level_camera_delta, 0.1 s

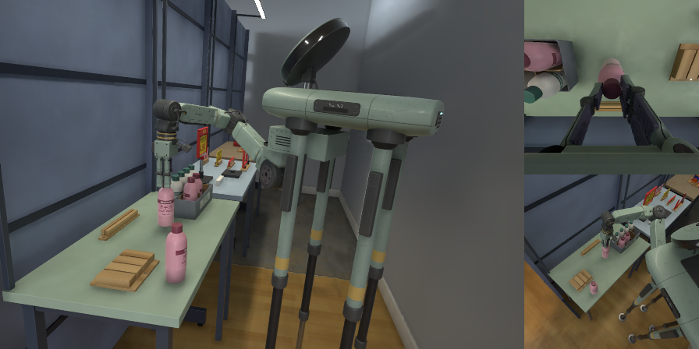R -309 328 1053, 0 100 0, -10 0 -100, 28. Base. Camera 517, 2 25 97, 100 -9 0

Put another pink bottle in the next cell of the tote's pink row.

R501444501500500500494 B500500500
